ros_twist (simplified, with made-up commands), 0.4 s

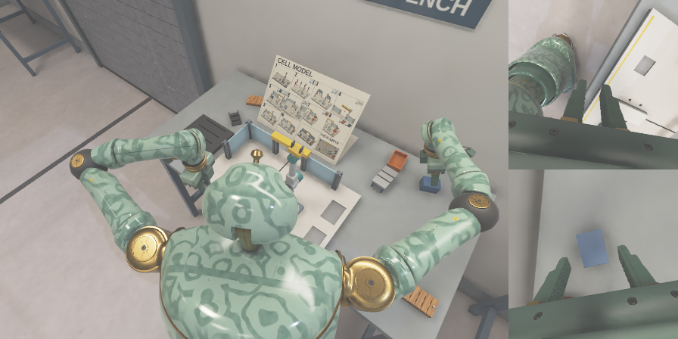R 573 -552 63, -6 -34 -94, -99 15 1, 66. L 363 215 156, 0 0 -100, 96 -26 0, 20. Base. Camera -63 -77 909, 55 16 -82, 18 -98 -7

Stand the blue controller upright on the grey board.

right_twist: {linear: {x: 0.002, y: 0.000, z: -0.023}, angular: {x: 0.02, y: 0.02, z: 0.06}}
right_gripper: {position: 0.066}
left_twist: {linear: {x: 0.000, y: 0.000, z: 0.000}, angular: {x: 0.00, y: 0.00, z: 0.00}}
left_gripper: {position: 0.020}
cmd_vel: {linear: {x: 0.000, y: 0.000}, angular: {z: 0.000}}
